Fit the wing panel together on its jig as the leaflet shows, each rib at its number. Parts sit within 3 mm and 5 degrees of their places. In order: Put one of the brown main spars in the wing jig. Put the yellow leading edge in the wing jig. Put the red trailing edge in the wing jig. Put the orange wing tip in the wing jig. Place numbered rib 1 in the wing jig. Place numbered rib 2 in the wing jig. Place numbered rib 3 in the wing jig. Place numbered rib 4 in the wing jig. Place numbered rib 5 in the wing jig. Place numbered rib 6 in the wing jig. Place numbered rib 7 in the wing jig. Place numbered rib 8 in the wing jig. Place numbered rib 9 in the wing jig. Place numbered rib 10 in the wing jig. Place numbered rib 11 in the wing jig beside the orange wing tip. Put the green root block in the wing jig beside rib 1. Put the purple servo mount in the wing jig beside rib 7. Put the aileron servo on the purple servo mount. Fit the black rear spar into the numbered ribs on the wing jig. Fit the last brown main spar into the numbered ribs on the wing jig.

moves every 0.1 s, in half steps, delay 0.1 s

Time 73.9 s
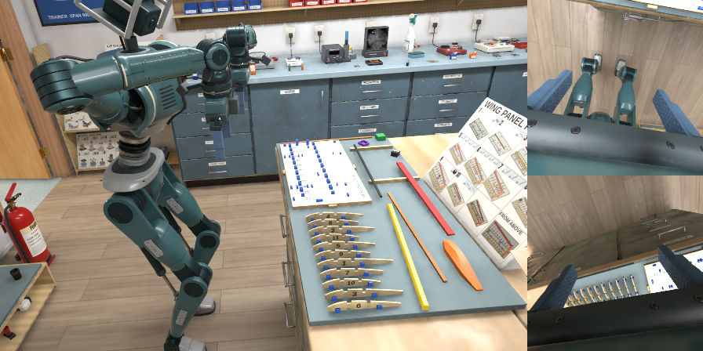C529 R475592457499600500504500600110e411539418 L482597544499600500497500400110e483554619

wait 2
R501500494500504500500
R502500489502510499500
R502500482500518497500e486508495
R502500476502524496500e485508496
R502500469502530496500e481512494
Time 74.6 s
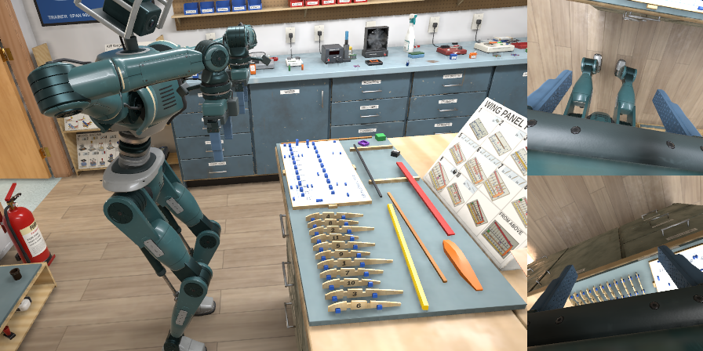C529 R475592454500600500513500599110e410540417 L482597544499600500497500400110e483554619

R503502463505536496500e480518492
R503504456505542496500e476522490
R503508453505546496500e477526489
R502512452506550498500e477530489
R502516452509554499500e477534489
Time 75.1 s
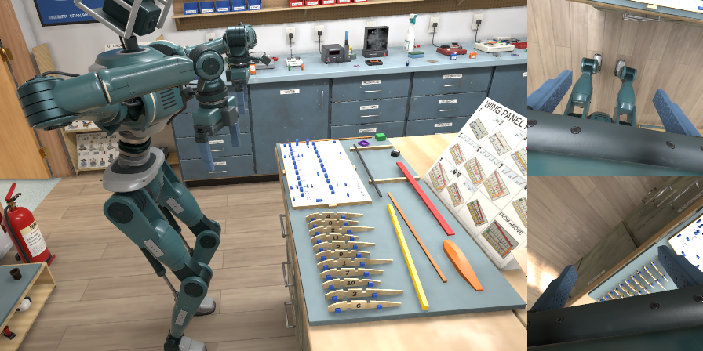C529 R476594443505600503547495588110e404545415 L482597544499600500497500400110e483554619

R503520453510556500500e480536490
R504524455510556500500e486538491
R504528458511556502500e490546490
R508532463512558503500e496546491
R511536467511556505500e504546492
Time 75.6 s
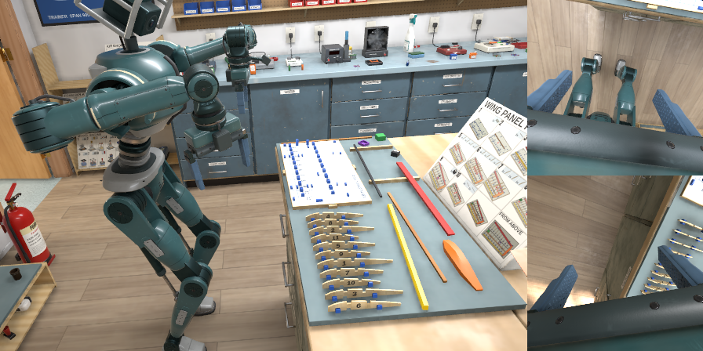C529 R477600432508599510584488553110e400555412 L482597544499600500497500400110e483554619

R516540474510556507500e510544493
R518538480509554509500e517544493
R521538485507552510500e521540495
R525536490506548508500e529534496
R527536493504546509500e532530499
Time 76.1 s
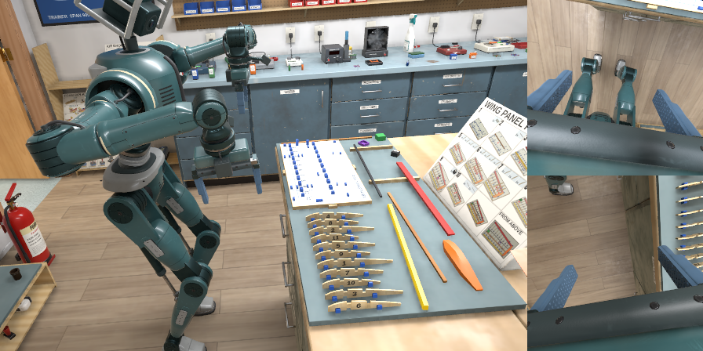C529 R482610426507599514600492505110e403567411 L482597544499600500497500400110e483554619

R528530495503544510500e534528500
R528524497500540510500e537526500
R529520499497538510500e536508501 Le498500501
R529516499494536509500e534500503
R531510495491536509500e537494503 Le498498501
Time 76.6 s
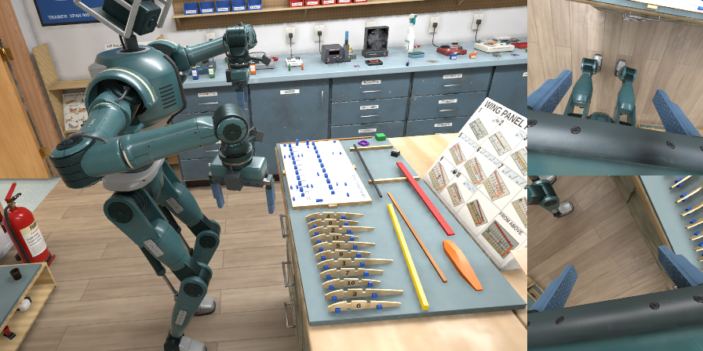C529 R488617425504599513596500470110e412573411 L482597544499600500496500400110e484554619

R529506496492532506500e536494501
R524504495491526504500e530496503
R518502494491524504500e525494504
R516500496492520503500e521492505 Le500500500
R514498495494518502500e517494503
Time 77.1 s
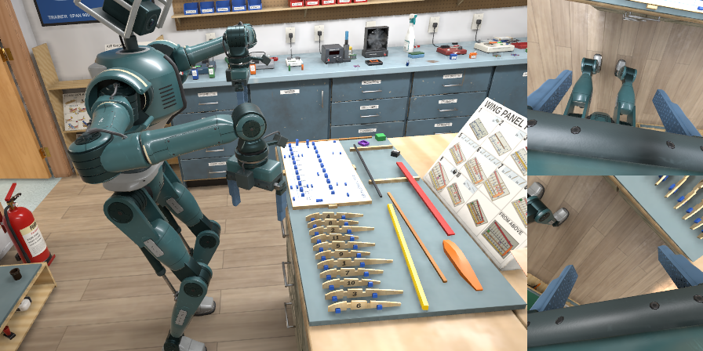C529 R495618424501600504584502446110e420572412 L482597544499600500496500400110e483553619

R512496496494514502500e514496502
R508498497496508501500e510494500
R503500498497504500500e504496499
Re502498499
hold
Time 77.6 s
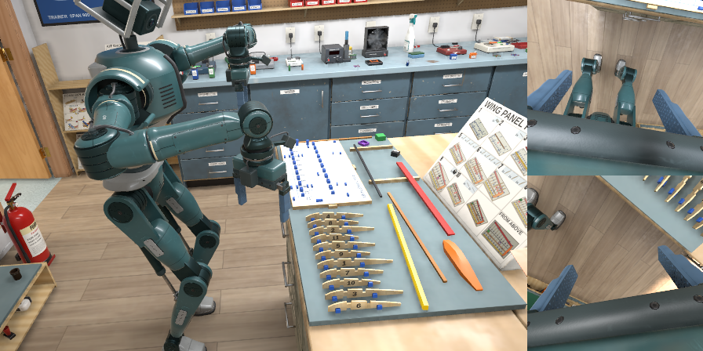C529 R497617423500600500579500438110e423570413 L482597544499600500497500400110e483553619

R500498500500500500500
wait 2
B500498503
B501495507
B501491514
B502486520
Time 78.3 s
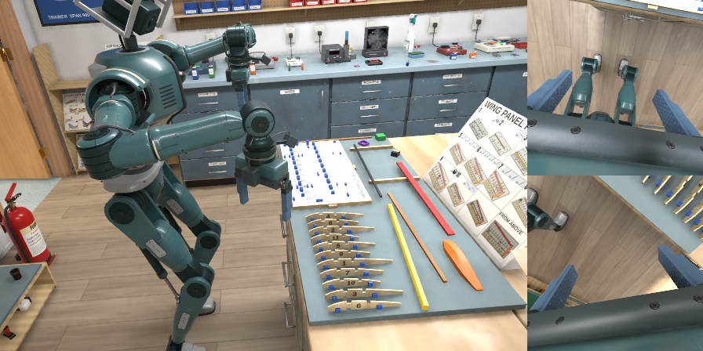C529 R499617423500600500579500439110e424570412 L482597544499600500498500400110e483553619

B502482526
B503478530
B504475536
B504472540
B505470545
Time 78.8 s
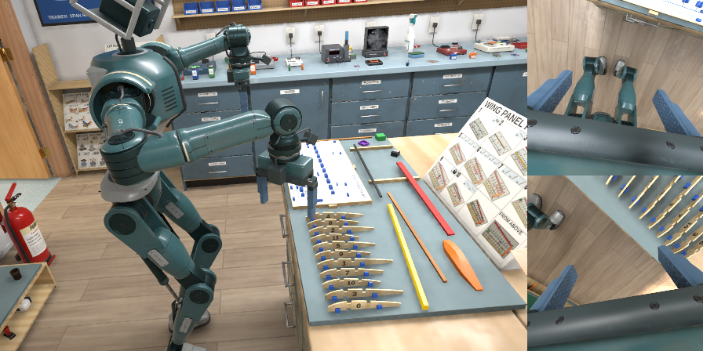C529 R513617424500600500586500448110e439570406 L483597543499600500509500400110e477553617

B505467548
B506465551
B506463554
B506462556
B506461557
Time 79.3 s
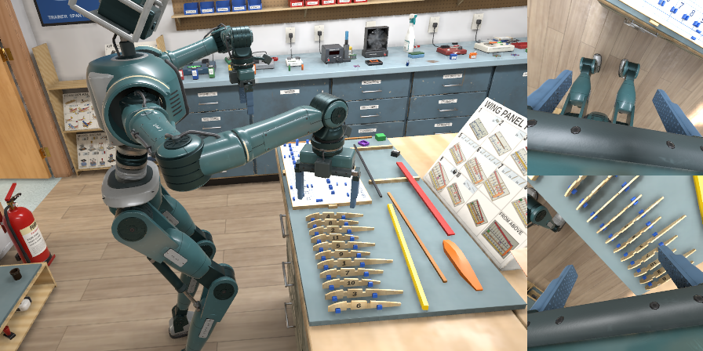C529 R536617430500600500594500465110e466570398 L486597541499600499527500404110e465553613

B507460557
B507461557
B507461557
B506462555
R500500500 B506464553
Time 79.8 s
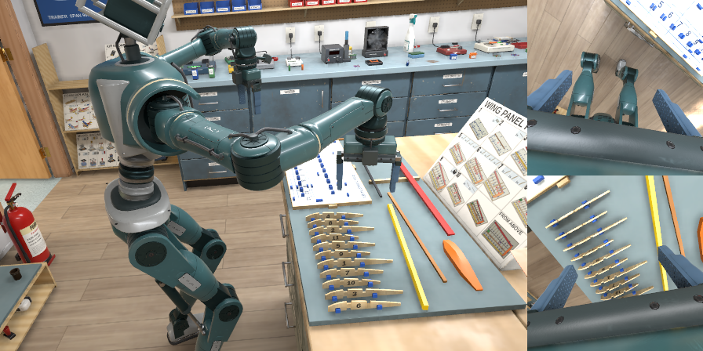C529 R561617441500600500599500485110e498570396 L488597540499600499546500411110e453553606

B505466551
B505468547
B505470543
B504473539
B503476535
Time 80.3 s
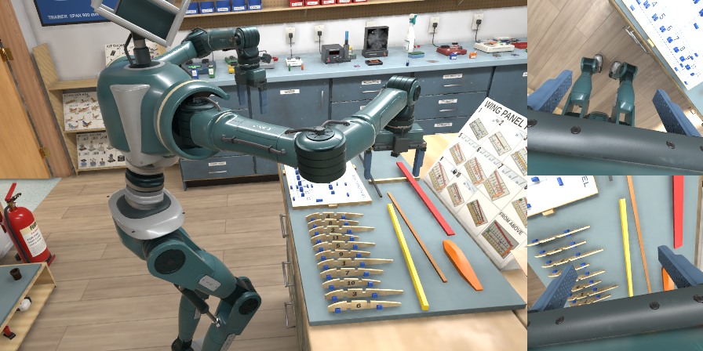C529 R579617455500600500600500502110e527570399 L491597539500600499561500421110e445553598

B503480530
B502484524
B502488517
B501492511
B500496506
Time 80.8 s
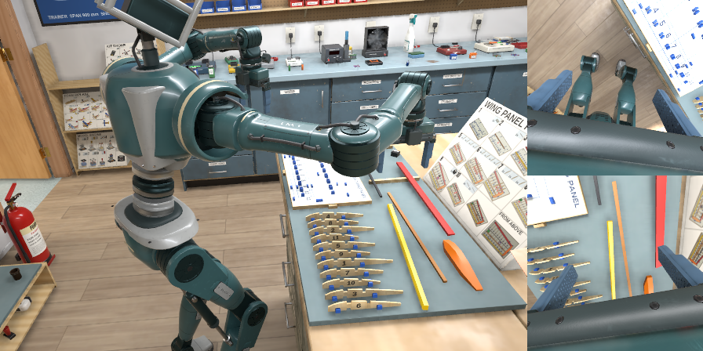C529 R588617463500600500599500511110e542570403 L492597539500600499568500426110e440553593

hold
hold
hold
hold
R503510483500502500460 L486500518500498500500
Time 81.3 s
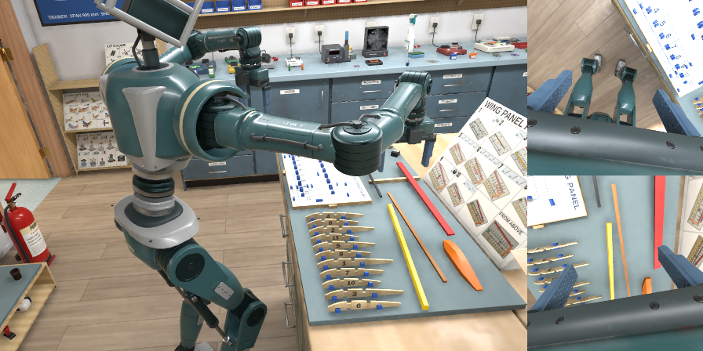C529 R588617463500600500599500512110e543570404 L492597539500600499568500427110e440553592

R506522464500502500460 L470500537500494500500
R509534444500504500460 L452500559500492500500
R511544433500506500460 L442500574500490500500
R511552430500506500460 L434500582500488500500
R511556433500506500460 L430500585500488500500
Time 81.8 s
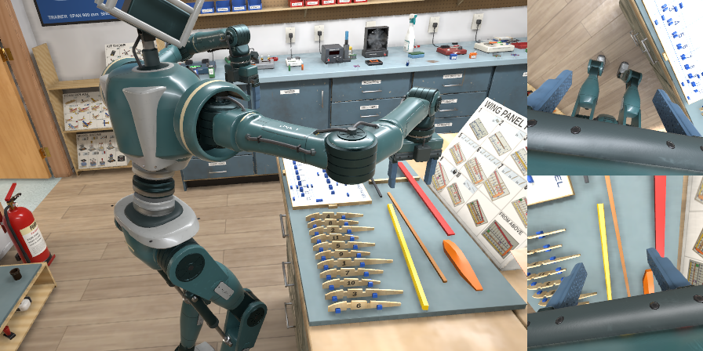C529 R590625451500600500600500508078e539571398 L481597552500600499573499431110e427555599

R511558443500504500460 L429500583501488502500
R508560453498504501460 L426500583501488502500e393512516
R505560466500504500466 L425500581501488502500e390510508
R504558478 L425500581501488502500e390512501
R502546489 L422500581501488502500
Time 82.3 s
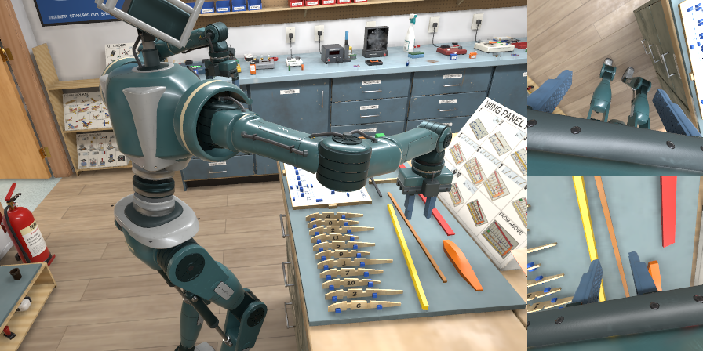C529 R592641439499600500600501505033e535572392 L463597574500600499580499440110e399559605

R500532497 L423500578500488500500
R500516500 L419500576500488500500
R500506500 L418500574501488502500
L415500571501488502500
L416500568501488502500
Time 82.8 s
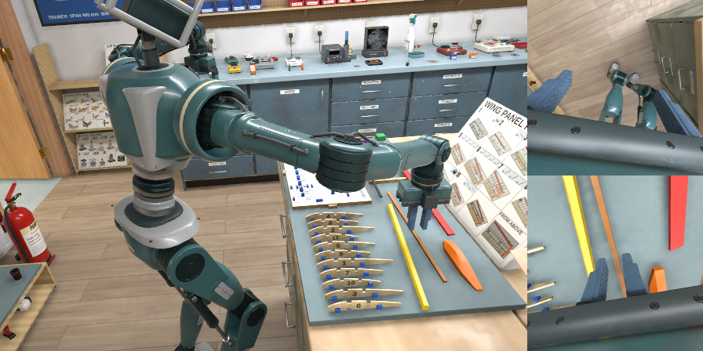C529 R592647438499600500600501505021e535572393 L442597594500600499586500449110e372564601

L416502565501488502500
L417508562500490500500
L425518557500490500500
L434530552501490502500
L452544540501494502500
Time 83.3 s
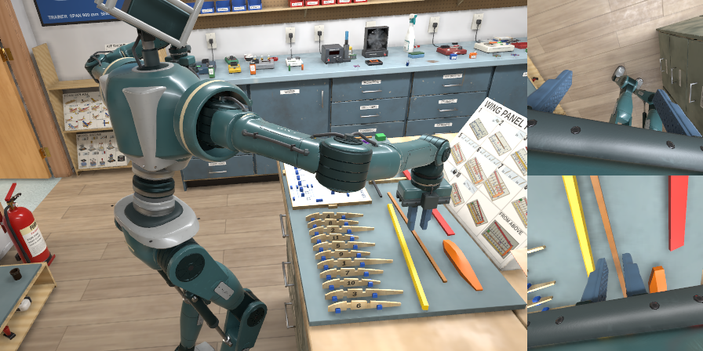C529 R592647438499600500600501505021e535572393 L421600611501600499591499458110e353568591

L467552526501496502500
L482546513
L494536505
L500520500
hold
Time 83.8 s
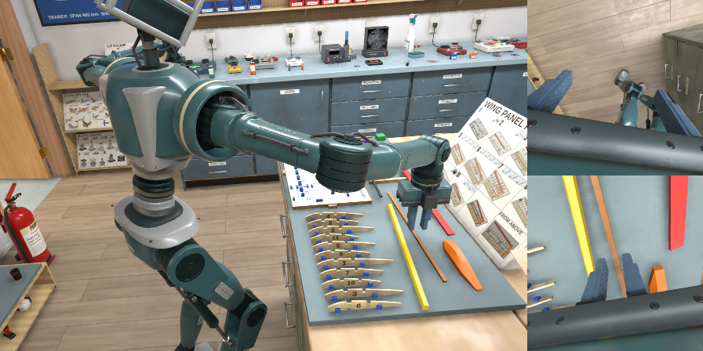C529 R592647438499600500600501505021e535572393 L415611616500600500592500460110e347569586

hold
L500500500
R500502500
R501508502497498500500
R500514503
R500520503
R500524500
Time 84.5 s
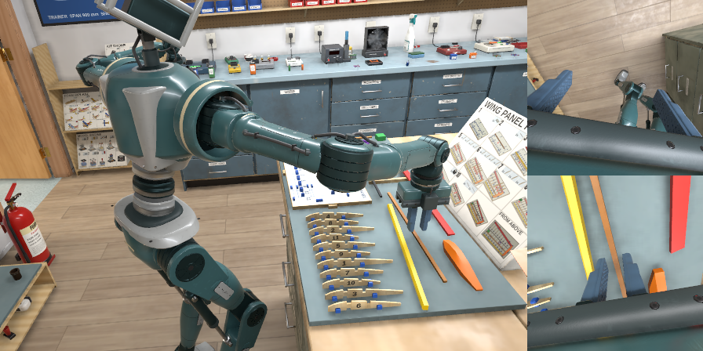C529 R592648438500600499600500506021e536573393 L415611616500600500592500460110e347569586

R500522500
R500516500
hold
hold
hold
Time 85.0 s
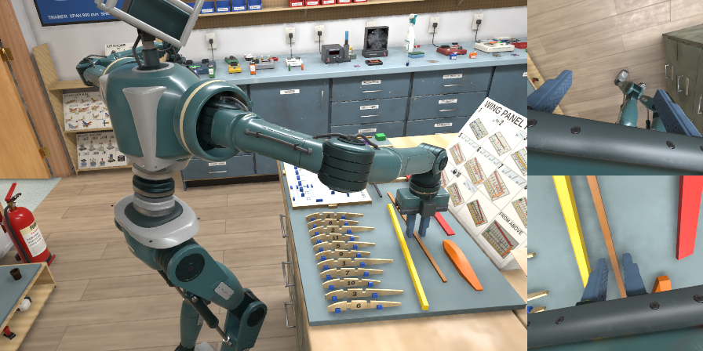C529 R592653438500600499600500506021e536574394 L415611616500600500592500460110e347569586

R500500500500500500479
hold
hold
hold
hold
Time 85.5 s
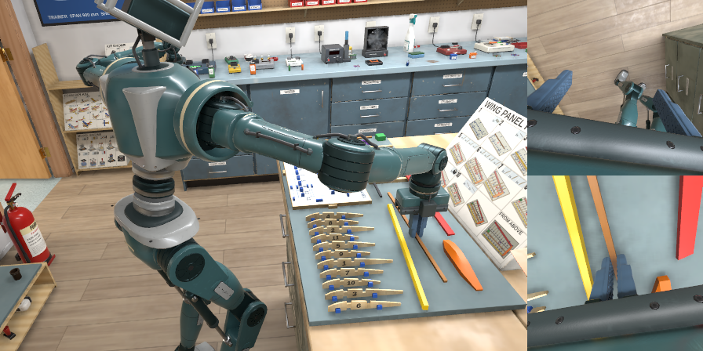C529 R592653438500600499600500506007e536574394 L415611616500600500592500460110e347569586

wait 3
R500478500
R498454504
R488440518
R476442535498500501500
R461454552
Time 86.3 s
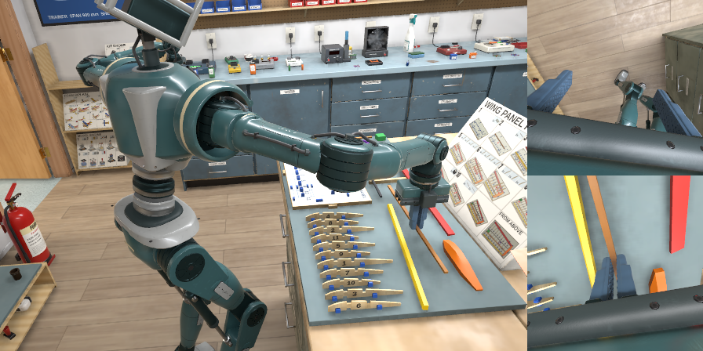C529 R591645440500600499600500506007e535572393 L415611616500600500592500460110e347569586

R450470571
R441486582
R438496589
R435502591
R435502594e532502541
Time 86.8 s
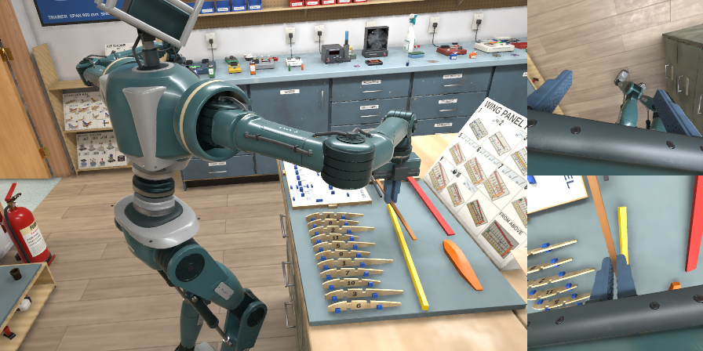C529 R578638458500600498600500505007e538573396 L415611616500600500592500460110e347569586

R435500594e531502547
R436498593
R434502590
R435502591
R435500594
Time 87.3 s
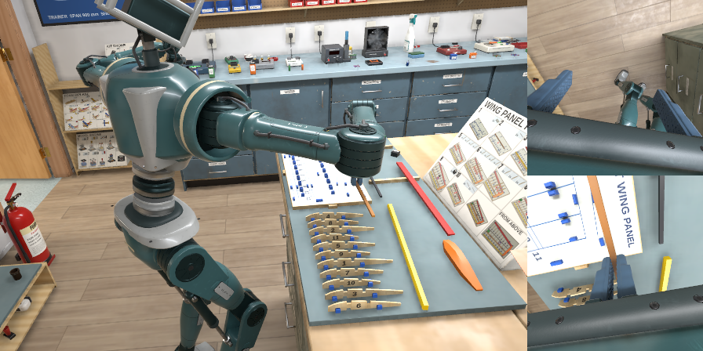C529 R561638482500600498600500505007e546575410 L415611616500600500592500460110e347570586

R433500592
R435500591
R435502591
R437502590
R439502586501500502500
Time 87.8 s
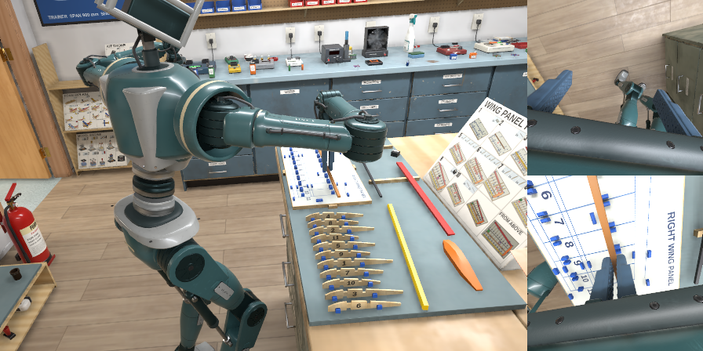C529 R545638506500600498600500505007e553579433 L415611616500600500592500460110e347570586

R445506577
R450510568e495506578
R468516545500500500500
R483520524
R493516507
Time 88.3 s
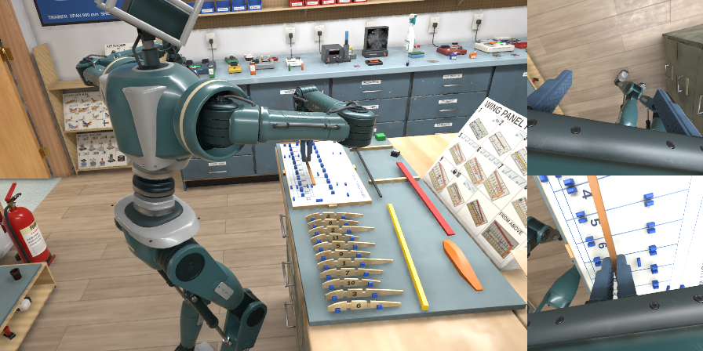C529 R532640525500600498600500505007e553581454 L415611616500600500592500460110e347569586

R498506501
hold
hold
R502500499502500499500
R502500496
R502502496
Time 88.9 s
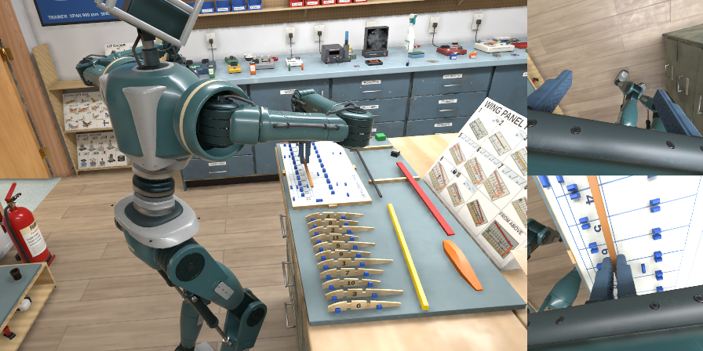C529 R531642526500600499600500505007e553582455 L415611616500600500592500460110e347569586

R502506499
R500510500
R500512500
R500514500
R501516502
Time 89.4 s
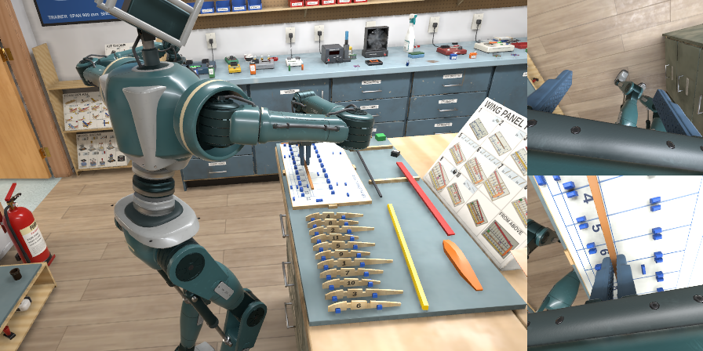C529 R531644525500600499600500505007e553583454 L415611616500600500592500460110e347569586

R500516500
R500514500
R500514500
R500512500
R500512500
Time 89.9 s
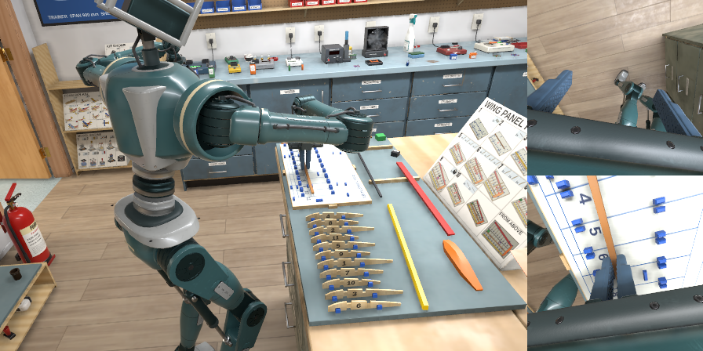C529 R531648525500600499600500506007e552585454 L415611616500600500592500460110e347569586

R500510500
hold
hold
R502502499500500500512
hold
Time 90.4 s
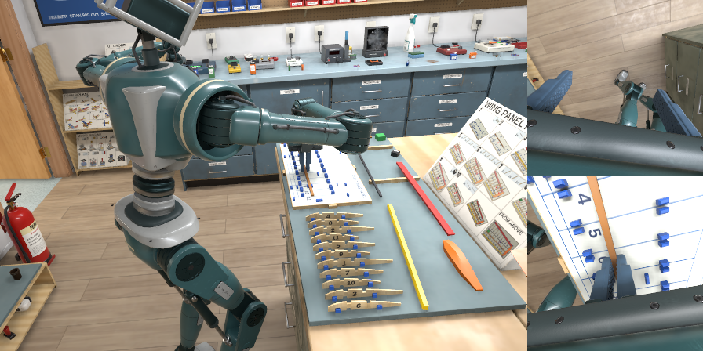C529 R531650525500600499600500506007e552586454 L415611616500600500592500460110e347569586

hold
R500500500
hold
hold
R500478500
R504456495
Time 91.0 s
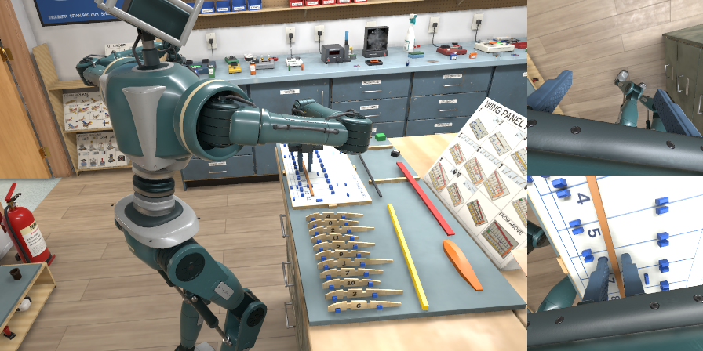C529 R531650525500600499600500506019e552586454 L415611616500600500592500460110e347569586

R514446475
R527454449500502500500
R541468426500504500500
R547482412500504500506
R550494405500504500500
